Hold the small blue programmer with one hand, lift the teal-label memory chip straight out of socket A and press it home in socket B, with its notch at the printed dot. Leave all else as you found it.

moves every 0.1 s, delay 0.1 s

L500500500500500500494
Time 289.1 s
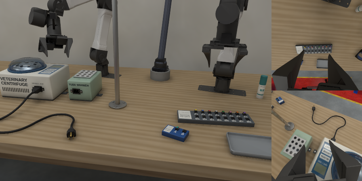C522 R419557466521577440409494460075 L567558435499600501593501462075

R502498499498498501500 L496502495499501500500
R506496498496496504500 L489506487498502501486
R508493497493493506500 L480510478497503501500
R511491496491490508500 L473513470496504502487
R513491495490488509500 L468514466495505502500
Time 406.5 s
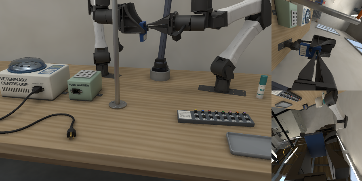C522 R504533471593503465535483592044 L505527469407505536492400494007

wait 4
L499502501500501500500
L499501502
L498501503500502500500
hold
L499500502
hold
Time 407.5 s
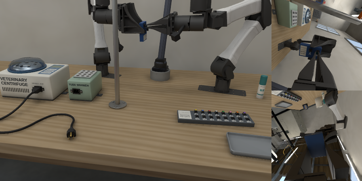C522 R504533471593503465535483592044 L505527470407505537492401493007

hold
hold
hold
L499499503500502501500
L498498503
L498498503499502502500
L497497503
hold
L498497503
hold
hold
hold
R502498501
R502499501499499500500 L499497504
R502500501500499500500 L499497505500502501500
R502501501501499500500 L499496505
hold
R502501501
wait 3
R502502501 L499495505499503501500
L499494505
R502503501 L499494505499502502500
hold
hold
R502503502502499500500 L499494506499503502500
hold
hold
R502502501501499500500 L499494505
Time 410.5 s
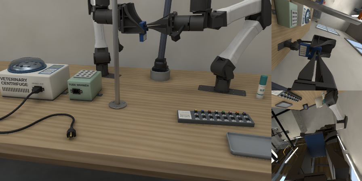C522 R504534471593504464536482592044 L504527470407505537492401494007

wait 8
R502503502
L499493505
R502503502502499500500 L499492505498503503500
R502504502 L499491505
hold
hold
hold
L499490505
R502505502
R502505502503499500500 L499489505498502504500
R502506502 L500488505
hold
L500488506497503504500
hold
hold
L500487505
R502507503503499501500 L500486506497503505500
R502508503 L500485506
L500484505
R502505502503499500500
hold
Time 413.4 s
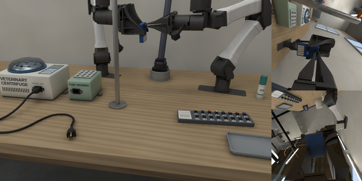C522 R504535471593505465536481592044 L504526470407504537493400494007

L500489504497502504500
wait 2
R501502501501499500500 L502496502499501502500
R501500500500500500500 L504503500500501499500
L506505500501501499500
R500500500 L505507500502501498500
L503509499502501498500
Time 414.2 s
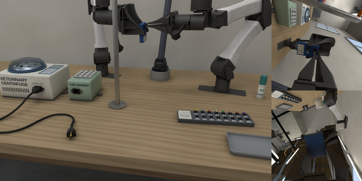C522 R504535471593505464536481591044 L505526470407505537493400494007

L501510499503501497500
L500509499
hold
L500506499
hold
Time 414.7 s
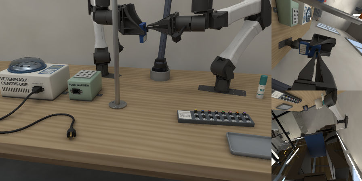C522 R504535471593505464536481591044 L506528469408505538491401492007

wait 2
R501500501 L500503500500500499500
R502500502 L499501501500499500500
R502500502500499500500 L499500501
L499500501
hold
L499500501
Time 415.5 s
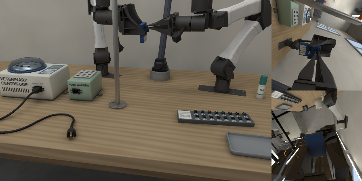C522 R504535472593505465535481591044 L506528470407505538491401492007

hold
L499500500500499500500
hold
hold
L500500501
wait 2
R502500502 L500500501
R502499502500499500500 L500500502500500500500
R502499502
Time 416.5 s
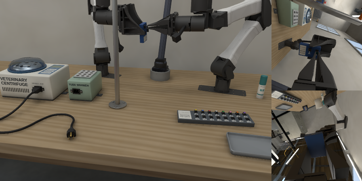C522 R504535472594505465535480592044 L505528470407505537491401492007

R502499502500499500500 L500500502
hold
hold
L500500501
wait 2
L500501502
hold
L500502502501501499500
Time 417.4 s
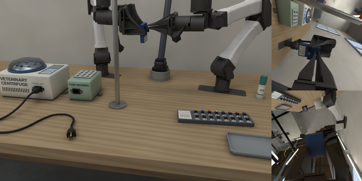C522 R505535472594505465535480592044 L505528470407505537491401492007

L500503502
L500503502
hold
hold
R501499500
R500499500500500500500
R499499499
hold
R500498499499500500500
hold
hold
R499498499 L500504502
hold
R499497499
L500504502501501498500
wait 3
R500498499 L500500502500501500500
R500499500500500500500 L500499503
R501500501 L500498504500502501500
R501501501501500500500 L499497505499502501500
hold
hold
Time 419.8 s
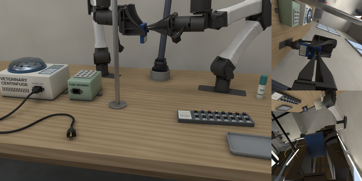C522 R504535472594505465535479591044 L505529471407506537490401492007

hold
hold
R501500501500499500500 L500497504
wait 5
R501501501 L500496504
hold
R501501502501499500500 L500495504
R501502502 L500495504499502502500
hold
L500495504
hold
hold
R501500501 L500497504499502501500
R501499501500499500500 L500498504500502500500
R502498500499499500500 L500500504
L500501504500502499500
R501497500
hold
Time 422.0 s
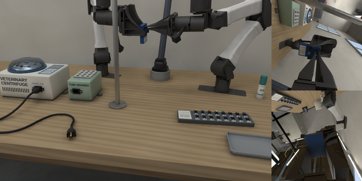C522 R504536472594506465535479591044 L505529471407507537490401492007

hold
R502498501
R503498501 L499498505500503501500
R503498502499498499500 L499497505
L499497506
R504499502
R503499502499498500500 L498497506
hold
hold
L499496506
R503500503 L499495506499503502500
R503501503500498500500 L498494506
hold
L499493506
hold
hold
hold
R503502503501498500500 L498492506498503503500
hold
L499491506
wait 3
R503503503
L499491505498503503500
L499490505
R502503502502498500500
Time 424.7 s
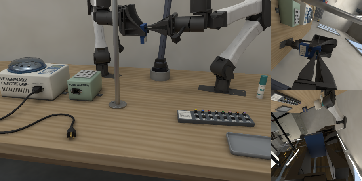C522 R505536473594506466534479591044 L505529471408507538490401492007

L499490504498502504500
R502503502
hold
R502503501
hold
hold
R503503502 L499491505498503503500
R503502502501498500500 L498492507
R504502502 L498494508499504502500
R505502502 L498496509499505502500
R505501503 L498497510499505501500
R506501503500497500500 L498499511500506501500
L498499512
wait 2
R508501504500497500500 L498499516500508501500
R510501505500496500500 L498499520500510501500
R512502506500495500500 L497499524500512502500
R514502508500494500500 L497500528501514502500
